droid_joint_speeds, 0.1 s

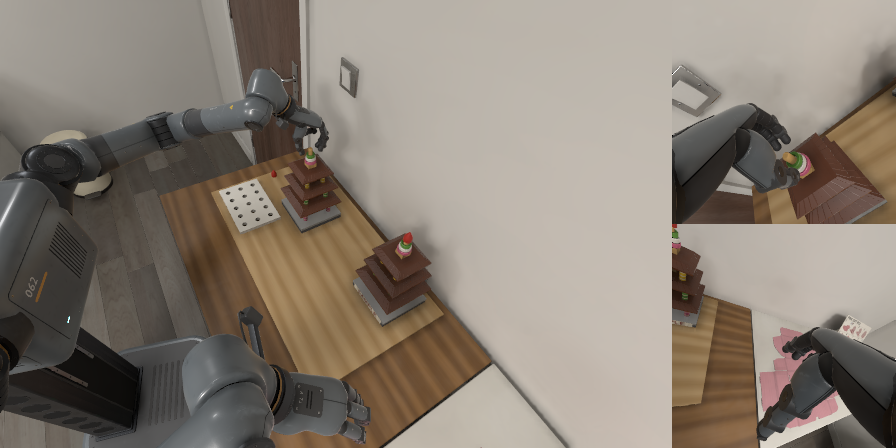R joints 63 96 -43 102 -100 76 -138, 561 -340 1095, 0 -1 -100, 96 -30 0, 96, tips 17 -13 122, 29 106 123, 6 107 125, -18 107 121. L joints 52 59 -27 98 48 -90 47, 673 314 1073, 3 0 -100, -97 -26 -3, 37, tips 17 -20 124, 26 -73 124, 6 -73 125, -13 -40 67. Torso joints 604. Base. Camera 530 -440 1664, 19 61 -77, 97 -24 5

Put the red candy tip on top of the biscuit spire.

[0.01, -0.01, 0.00, 0.00, -0.01, 0.01, 0.00, 0.00, 0.000, 0.000, 0.000, 0.000, 0.000, 0.000, 0.000, 0.000, 0.000, 0.000, 0.000, 0.000, 0.15, 0.13, 0.17, -0.04, 0.16, -0.23, -0.09, 0.62, 0.000, 0.000, 0.000, 0.000, 0.000, 0.000, 0.000, 0.000, 0.000, 0.000, 0.000, 0.000, 0.000, 0.000, 0.000, 0.00]
